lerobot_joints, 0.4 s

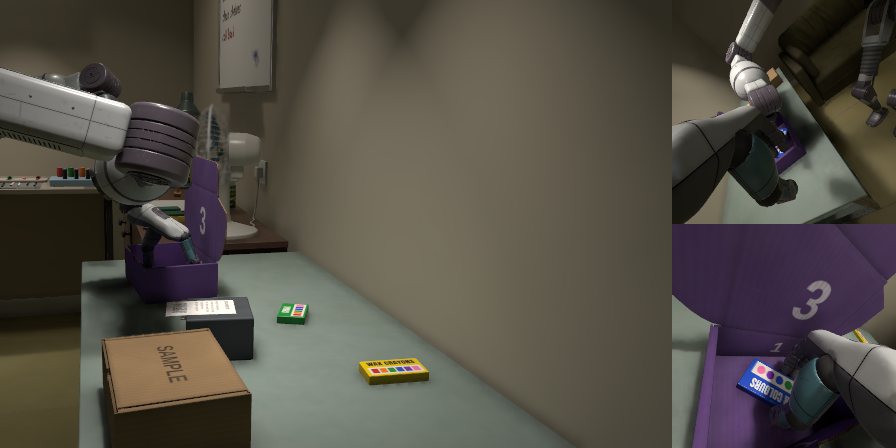R joints 101 31 -99 109 44 -102 130, 679 -83 29, 0 1 -100, 64 -77 -1, 56, tips 21 19 153, 30 96 154, 6 96 154. L joints 85 50 -47 105 103 -87 -61, 656 179 239, 13 -4 -99, 31 95 0, 50, tips 21 -23 153, 29 -93 155, 6 -93 154. Torso joints 446. Base. Camera 10 -1364 416, 67 72 -18, 74 -67 4
{"right_j1.pos": 101.4, "right_j2.pos": 31.3, "right_j3.pos": -98.9, "right_j4.pos": 108.7, "right_j5.pos": 44.1, "right_j6.pos": -102.2, "right_j7.pos": 130.4, "right_grip.pos": 47, "right_thumb_x.pos": 21.4, "right_thumb_y.pos": 19.0, "right_thumb_z.pos": 153.2, "right_index_x.pos": 29.8, "right_index_y.pos": 95.7, "right_index_z.pos": 154.5, "right_middle_x.pos": 5.6, "right_middle_y.pos": 95.7, "right_middle_z.pos": 154.4, "left_j1.pos": 84.8, "left_j2.pos": 49.5, "left_j3.pos": -47.5, "left_j4.pos": 104.7, "left_j5.pos": 103.3, "left_j6.pos": -87.0, "left_j7.pos": -61.4, "left_grip.pos": 42, "left_thumb_x.pos": 20.8, "left_thumb_y.pos": -22.6, "left_thumb_z.pos": 152.7, "left_index_x.pos": 29.3, "left_index_y.pos": -93.3, "left_index_z.pos": 154.6, "left_middle_x.pos": 5.8, "left_middle_y.pos": -93.2, "left_middle_z.pos": 154.2, "t1.pos": 445.5, "forward.pos": 0.0, "left.pos": 0.0, "turn_left.pos": 0.0}

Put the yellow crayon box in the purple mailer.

{"right_j1.pos": 104.6, "right_j2.pos": 32.2, "right_j3.pos": -96.5, "right_j4.pos": 111.2, "right_j5.pos": 48.0, "right_j6.pos": -105.1, "right_j7.pos": 129.2, "right_grip.pos": 59, "right_thumb_x.pos": 21.8, "right_thumb_y.pos": 11.1, "right_thumb_z.pos": 153.2, "right_index_x.pos": 30.0, "right_index_y.pos": 105.1, "right_index_z.pos": 154.5, "right_middle_x.pos": 5.5, "right_middle_y.pos": 105.2, "right_middle_z.pos": 154.4, "left_j1.pos": 84.7, "left_j2.pos": 49.6, "left_j3.pos": -47.5, "left_j4.pos": 104.7, "left_j5.pos": 103.2, "left_j6.pos": -86.9, "left_j7.pos": -61.4, "left_grip.pos": 42, "left_thumb_x.pos": 20.9, "left_thumb_y.pos": -22.5, "left_thumb_z.pos": 152.7, "left_index_x.pos": 29.3, "left_index_y.pos": -92.8, "left_index_z.pos": 154.6, "left_middle_x.pos": 5.8, "left_middle_y.pos": -93.2, "left_middle_z.pos": 154.2, "t1.pos": 446.0, "forward.pos": 0.0, "left.pos": 0.0, "turn_left.pos": 0.0}
